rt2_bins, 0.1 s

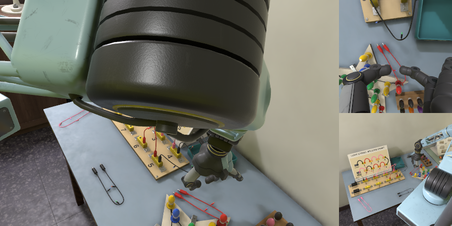R 494 -443 90, 6 10 -99, 83 -56 -1, 18, tips 0 -22 158, 30 124 158, 0 20 160, -30 124 157. Base. Camera -15 -559 751, 70 36 -61, 52 -85 9

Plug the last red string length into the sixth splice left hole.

0 128 128 120 127 125 138 224 128 128 128 128 128 128 128 128 128 128 128 128 128 128 128
